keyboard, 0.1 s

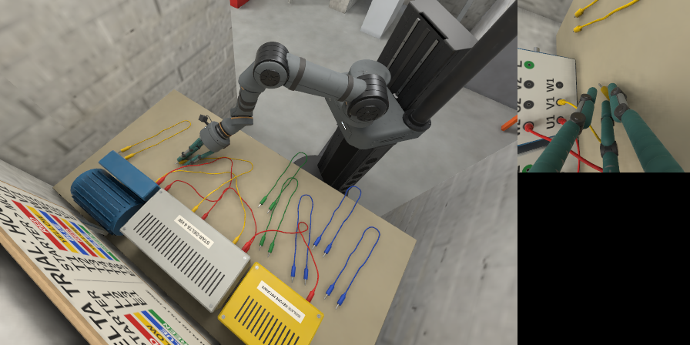R -272 809 455, -78 57 -27, -1 41 91, 24. Base. Camera 831, 2 90 45, 100 -3 0

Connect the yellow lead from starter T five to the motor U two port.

> x23
